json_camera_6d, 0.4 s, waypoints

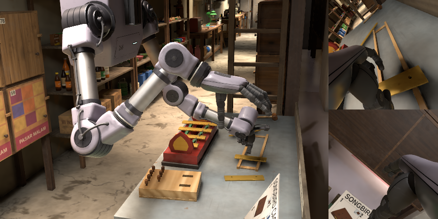R 195 18 930, 37 91 16, 91 -32 -26, 96, tips 15 -12 123, 26 105 124, 5 106 125, -16 106 122, -40 102 103. L 384 188 1707, 3 96 29, -19 29 -94, 27, tips 15 -17 108, 24 -76 110, 5 -43 74, -11 -40 66, -27 -37 59. Base. Camera 728, -3 -96 -29
{"right": {"position": [0.195, 0.018, 0.930], "rotation": [0.183, -0.244, 0.952, 0.911, -0.323, -0.257], "gripper": 0.096, "thumb": [0.015, -0.012, 0.123], "index": [0.026, 0.105, 0.124], "middle": [0.005, 0.106, 0.125], "ring": [-0.016, 0.106, 0.122], "little": [-0.040, 0.102, 0.103]}, "left": {"position": [0.384, 0.188, 1.707], "rotation": [0.981, 0.030, -0.191, -0.192, 0.291, -0.937], "gripper": 0.027, "thumb": [0.015, -0.017, 0.108], "index": [0.024, -0.076, 0.110], "middle": [0.005, -0.043, 0.074], "ring": [-0.011, -0.040, 0.066], "little": [-0.027, -0.037, 0.059]}, "base": [0.000, 0.000, 0.000]}

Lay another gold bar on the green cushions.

{"right": {"position": [0.195, 0.019, 0.930], "rotation": [0.182, -0.245, 0.952, 0.911, -0.322, -0.257], "gripper": 0.096, "thumb": [0.015, -0.012, 0.123], "index": [0.026, 0.105, 0.124], "middle": [0.005, 0.106, 0.125], "ring": [-0.016, 0.106, 0.122], "little": [-0.040, 0.102, 0.103]}, "left": {"position": [0.387, 0.194, 1.705], "rotation": [0.981, 0.026, -0.193, -0.192, 0.290, -0.937], "gripper": 0.028, "thumb": [0.015, -0.017, 0.108], "index": [0.023, -0.076, 0.109], "middle": [0.005, -0.043, 0.074], "ring": [-0.011, -0.040, 0.066], "little": [-0.027, -0.037, 0.059]}, "base": [0.000, 0.000, 0.000]}
